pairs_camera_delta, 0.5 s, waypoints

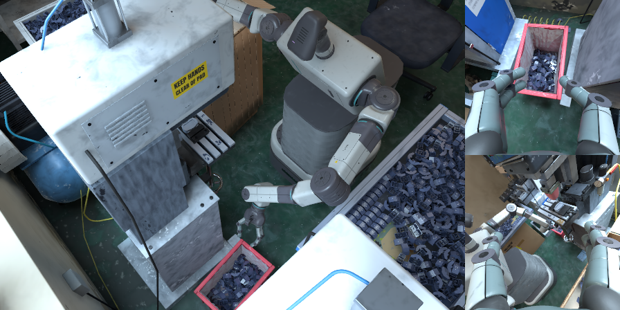R -171 -474 1428, 27 96 -2, -89 26 39, 126, tips 0 -75 146, 12 74 147, -12 74 147. L 62 357 1780, -28 88 38, -81 -43 40, 54, tips 0 36 146, 12 -35 147, -12 -35 147. Camera 2100, -3 -50 -87

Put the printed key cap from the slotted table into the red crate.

done
